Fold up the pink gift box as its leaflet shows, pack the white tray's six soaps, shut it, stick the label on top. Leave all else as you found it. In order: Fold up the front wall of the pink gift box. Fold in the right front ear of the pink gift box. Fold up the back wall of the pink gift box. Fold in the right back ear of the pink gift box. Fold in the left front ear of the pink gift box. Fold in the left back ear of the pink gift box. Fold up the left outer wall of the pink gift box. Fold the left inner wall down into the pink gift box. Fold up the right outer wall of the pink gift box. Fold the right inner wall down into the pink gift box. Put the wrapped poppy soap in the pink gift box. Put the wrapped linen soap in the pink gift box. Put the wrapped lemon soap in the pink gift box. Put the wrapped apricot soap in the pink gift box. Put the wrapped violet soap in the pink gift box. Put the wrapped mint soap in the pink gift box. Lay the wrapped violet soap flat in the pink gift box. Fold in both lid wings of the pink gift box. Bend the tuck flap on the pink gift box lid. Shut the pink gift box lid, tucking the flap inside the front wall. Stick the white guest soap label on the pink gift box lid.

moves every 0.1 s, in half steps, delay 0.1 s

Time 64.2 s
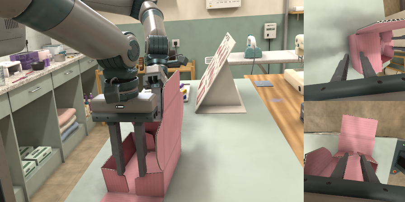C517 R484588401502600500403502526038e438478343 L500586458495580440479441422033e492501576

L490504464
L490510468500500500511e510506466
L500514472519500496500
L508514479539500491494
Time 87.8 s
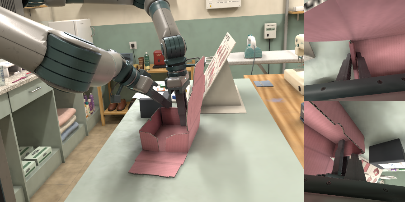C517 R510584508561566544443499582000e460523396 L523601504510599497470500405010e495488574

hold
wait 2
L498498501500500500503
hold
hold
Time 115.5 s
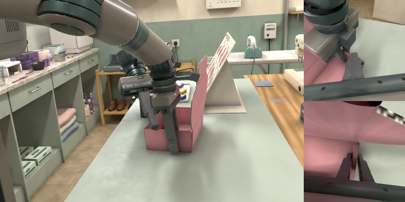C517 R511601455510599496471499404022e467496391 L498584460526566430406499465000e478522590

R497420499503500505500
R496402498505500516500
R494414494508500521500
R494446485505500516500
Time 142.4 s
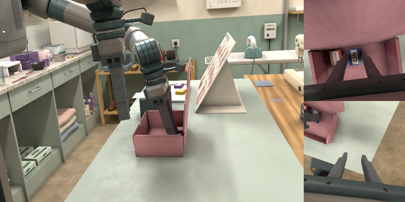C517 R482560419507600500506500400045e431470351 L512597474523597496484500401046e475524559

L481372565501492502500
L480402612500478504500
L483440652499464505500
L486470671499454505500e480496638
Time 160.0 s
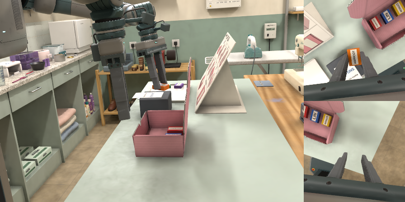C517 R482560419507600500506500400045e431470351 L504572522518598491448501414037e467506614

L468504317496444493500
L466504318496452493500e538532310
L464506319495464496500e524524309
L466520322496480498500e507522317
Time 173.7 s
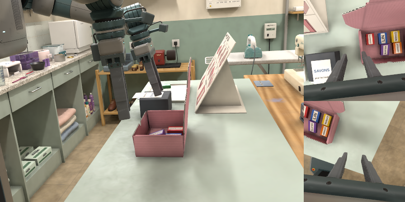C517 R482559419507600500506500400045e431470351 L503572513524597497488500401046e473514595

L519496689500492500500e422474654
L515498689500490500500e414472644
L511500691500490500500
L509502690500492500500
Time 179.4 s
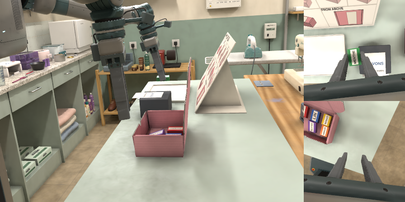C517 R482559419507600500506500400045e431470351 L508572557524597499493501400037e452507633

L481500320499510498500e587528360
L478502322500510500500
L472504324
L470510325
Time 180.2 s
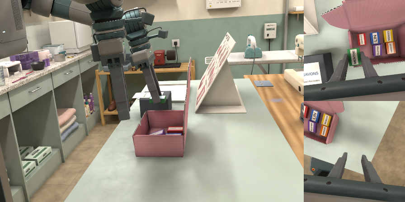C517 R481560419507600500506500400045e431470351 L501579493524597497485501401037e475520577

L503604486
L504582502
L501556506
L500540504
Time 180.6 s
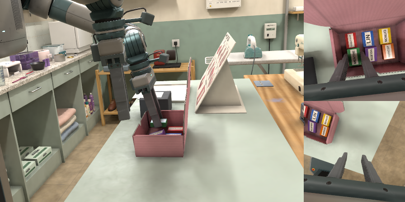C517 R482560419507600500506500400045e431470351 L501595489524597497485500401037e472527575

L498524501
hold
hold
hold
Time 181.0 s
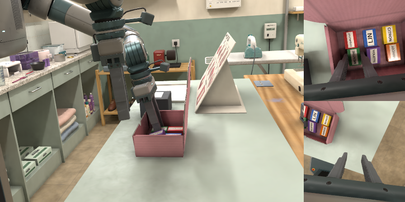C517 R481560419507600500506500400045e431470351 L501600489524597497485500401037e471530575

hold
hold
L498496504
L499496505
hold
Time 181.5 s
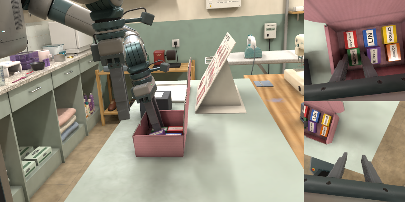C517 R481560419507600500506500400045e431470351 L501600489524597497485500401037e471530575

hold
hold
L499498503500500500514
L498498501500500500509
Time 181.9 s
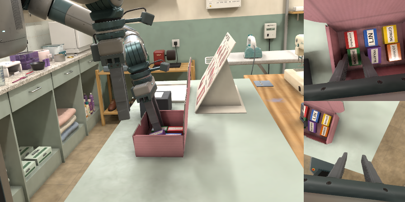C517 R481560419507600500506500400045e431470351 L501600489524597497485500401037e471530575

hold
hold
L498492504
L497464502e513478502
L495434499
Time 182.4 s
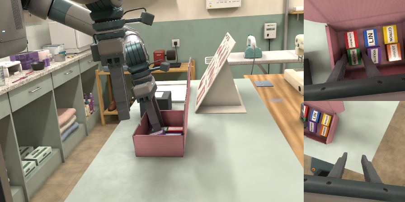C517 R481560419507600500506500400045e431470351 L501600489524597497485500401046e471530575

L486428476499500494500
L477446449498500489500
L474482429499500487500
L480510428499500487500
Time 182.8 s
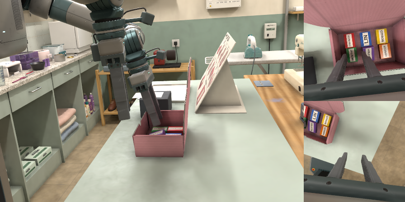C517 R481560419507600500506500400045e431470351 L500590486527596496485500401046e473526573

L486518450498500489500
L493510476
hold
hold
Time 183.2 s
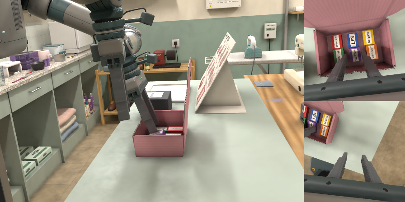C517 R481560418507600500506500400045e431470351 L497592476533594496485501401046e473529564

hold
L500514500
L502528499498502501500
L507538500e495510499
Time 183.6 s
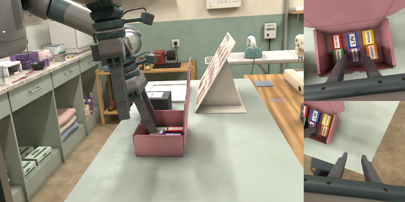C517 R481560419507600500506500400045e431470351 L497593476533594495485500401046e472530564

L510536501
L507524500
L501512502500500500480
hold
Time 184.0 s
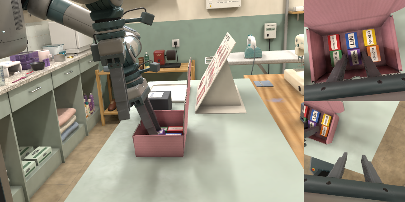C517 R482560419507600500506500400045e431470351 L499598475533594495484500401046e472531564

hold
hold
hold
hold
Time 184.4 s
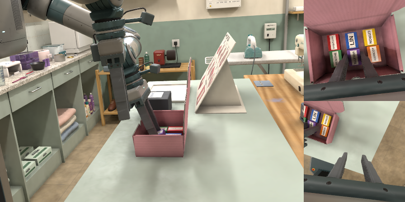C517 R481560419507600500506500400045e431470351 L499599475533594495484500401037e471531564

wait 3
L494496501
L490494503501500502500
L490500503503500517500
L492504502505500536500
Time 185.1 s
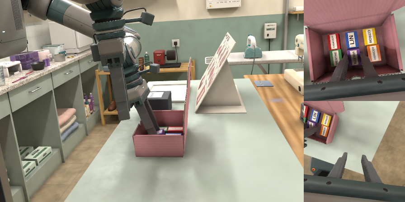C517 R481560419507600500506500400045e431470351 L498599476532595495484500401037e471531564

L497510502508500549500
L496508500507500551500
L496506500504500537500
hold
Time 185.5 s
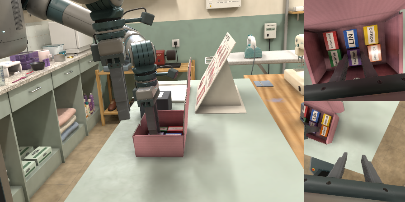C517 R482560419507600500506500400045e431470351 L498601476505600500484500401037e472529559

hold
L497496502500500500500
hold
R505496504500502500500 L498498501500500500515
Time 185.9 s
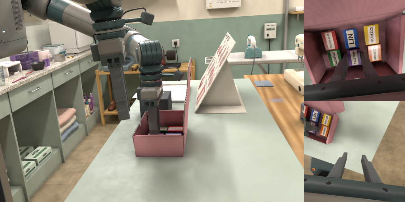C517 R481559419507600500506500400045e431470351 L497601476500600500484500401037e472529557

R535490519500512500500 L499498503500500500509
R566480537501528502503 L499492503
R575478544504552502500 L498460504
R566480540504574502492e560488546 L496422505e520460502
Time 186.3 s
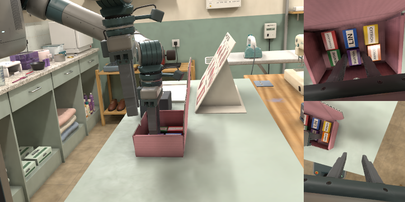C517 R488558422507600500496500400048e435469354 L497600476500600500484500401046e473529557

R554482533505588501500e547486540 L489382509
R550482529505594501500 L481362516500504500500
R549482527504594502500 L488366538500528500500
R550484529504594502496 L500384558501554502495
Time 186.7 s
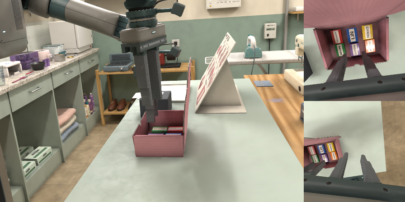C517 R499555428505600500447503415040e445467361 L496581477500600499482499402046e476521560

R551484530502594503500 L513410581501578502500
R551484530502594503500e544494546 L523426593501588502500
R550484529502594503500e542492547 L526434599500592500500
R550488529501594502496e539492546 L531436595500592500495
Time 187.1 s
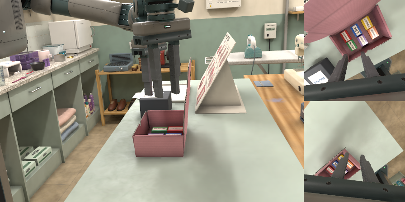C517 R509552433501600500407501464036e454465370 L499564493500600499436500423041e480507575

R549498527501590502500e540500548 L546440585502592499500
R546508526501580502500e540508548 L565446571503592501500
R532510518500554500500e527506533 L587456544503592501500
L602466523500590500496
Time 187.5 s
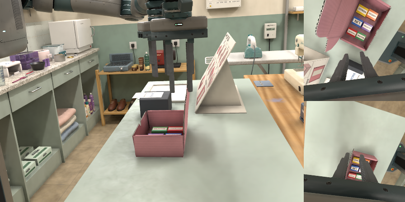C517 R517553437500600500400500509032e459465376 L508555504500600500407500463036e480500584

L610484504500584500500
R498498501502502499500 L602500500499572498500
L570506496501548497500
hold
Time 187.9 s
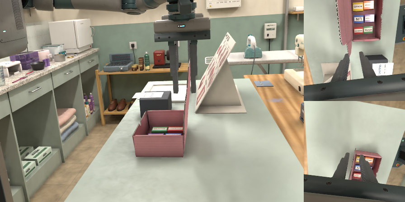C517 R518553437500600500401500516032e460465378 L526553506499600500401499510032e482493579

hold
L500500504
hold
hold
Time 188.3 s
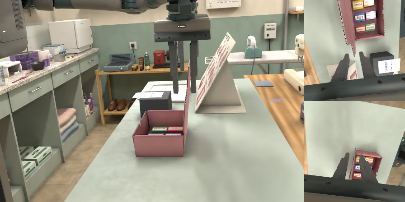C517 R518553438500600501401500516032e460465378 L529553505500600500401500516032e483493577

L498498501
hold
R498498504
R499498505
R500498507
R499496505
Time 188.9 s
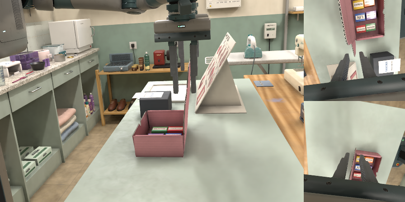C517 R518554438500600501401500516032e460465378 L529553505500600500401500516032e483493577

hold
hold
hold
R494524501 L494526501
R494550501497500499500 L494552501
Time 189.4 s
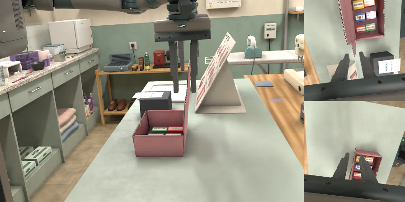C517 R518553438500600501401500516032e460465378 L529553505500600500401500516032e483493577

R492572502 L494572501
R497570502 L497570502
R496550500 L498550504
R496526500500502500477 L495526503499498498477
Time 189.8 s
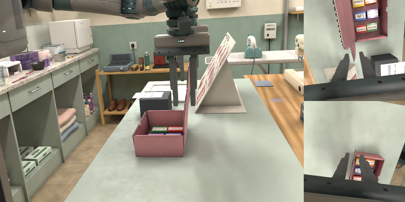C517 R518564438500600499401500516032e462470379 L528564505500600500401500516032e482499577

R490506503500518500500 L490506503499482498500e499504503
R484498505500540500500 L482500501500460500500e498504504
R477496512499572498500 L474498499498428501500e498510504
R471498517499596498500 L465498495498404501500e496518505
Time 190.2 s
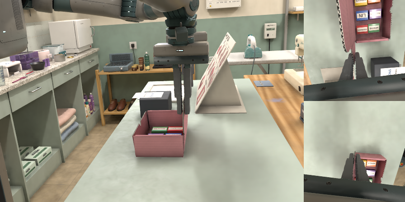C517 R517567438500600499403500525008e462472379 L527567505500600500400500506008e481501578

R468498524501612497500e503492505 L462498490500388500500e494524501
R469498530502620499497e506494510 L460498484500380500497e497524490
R474498539502626499500e513494518 L463498473498376501500e497524483
R480498540502628499506 L470498469498372501500
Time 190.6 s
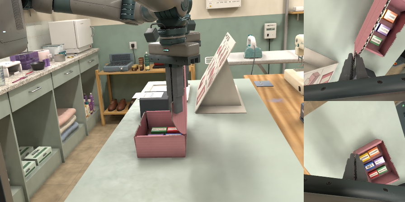C517 R511567443500600500443500582003e462470380 L521567503500600500421500439003e480505578

R488498542510628501500 L478498467490372506506
R494498545523626500500 L482498462477374509507
R502498543532620495500e480516470 L489498462468380505500
R509498539535614488500 L496500463463386501500
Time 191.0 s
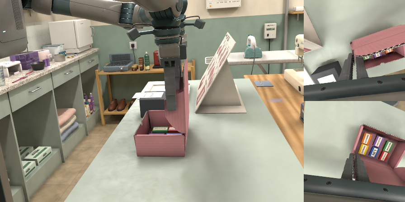C517 R510567448501600505507495600008e462471380 L518567498500600495476495403009e479510577

R508494530528586488505 L500496472468414498504
R503490512515536494500 L498490489484464500500
R495480499498482501506 L497480507501518502506
R490472483484440507500 L496472521518560503500
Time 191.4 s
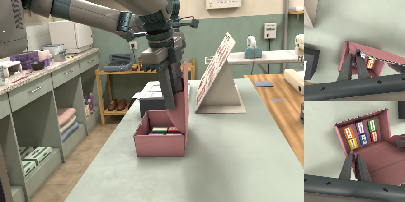C517 R511567453513598517554479581020e458473374 L517566493506598479527478406020e476517582

R488452477474416511506 L496454528529584501506
R490428471467406511500 L499426533533594497500e535404461
R492422467476406503504 L505422536522594494504
R498446462500412496500 L513446541497588495500
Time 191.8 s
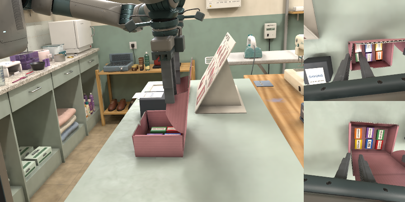C517 R510560449503600508518492598026e460468378 L517560497500600492486492401026e480508578

R503480454523420488500e447522431 L518482545475580496500
R508502451537424485500e434548416 L523502547460576496500
R511510452541426478500e427556416 L525510546454574493500
R512512453542428473500e427560425 L524512544451572487500
